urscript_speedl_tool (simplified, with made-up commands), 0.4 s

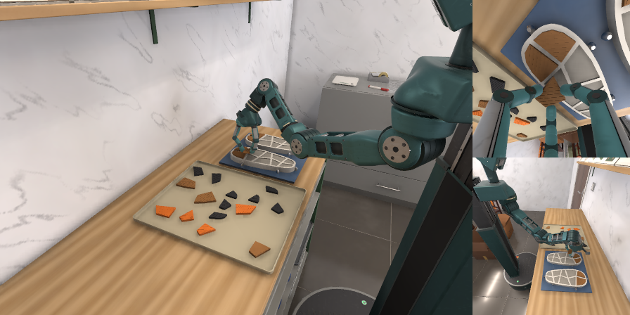R 55 544 979, 2 97 -25, 100 -4 -9, 36, tips 0 -26 152, 23 13 152, -23 13 152. Base. Camera 622, 0 51 86, 100 -1 0

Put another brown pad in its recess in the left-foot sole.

speedl(in_tool([0.018, 0.017, 0.010, 0.01, -0.03, 0.08]), a=5)
rq_move(220)
set_thumb([0.000, 0.000, 0.000])
set_index([0.000, 0.000, 0.000])
set_middle([0.000, 0.000, 0.000])
set_base([0.000, 0.000, 0.000])
